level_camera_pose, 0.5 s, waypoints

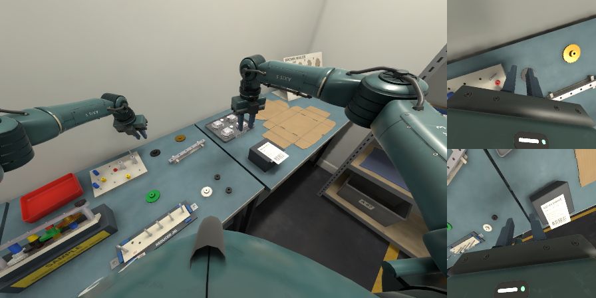R 86 344 479, 0 100 0, 93 0 36, 33. L -382 443 539, -5 95 31, 99 -1 17, 20. Base. Camera 543, 0 70 72, 100 0 0
R522586370500600500593500536033 L404611385495595531599499517020 B500500500

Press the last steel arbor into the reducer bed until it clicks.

L398605380494597526597500523020
